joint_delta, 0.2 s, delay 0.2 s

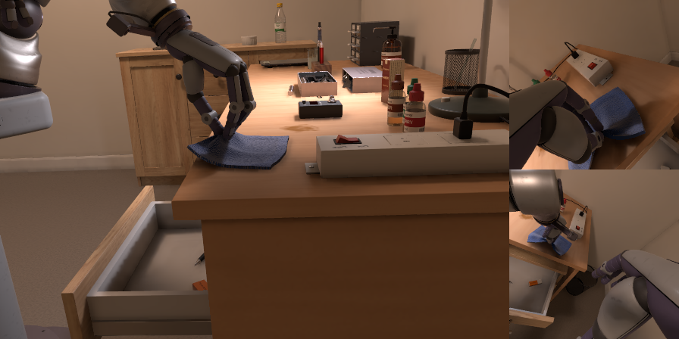R joints -44 37 108 -58 20 55, 477 137 960, 0 0 -100, 80 60 0, 106, tips 16 -12 136, 28 115 137, 6 116 138, -18 116 134. L joints 20 35 120 -129 36 139, 553 417 787, 4 2 -100, -73 -68 -4, 0, tips 18 -49 133, 24 -65 138, 5 -62 137, -12 -59 134. Camera 1140 126 942, -81 48 -32, 52 85 -5

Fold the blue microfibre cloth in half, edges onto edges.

R500500500499500501500 L491492496555481452500t502479490i498519492m500510496r500501500
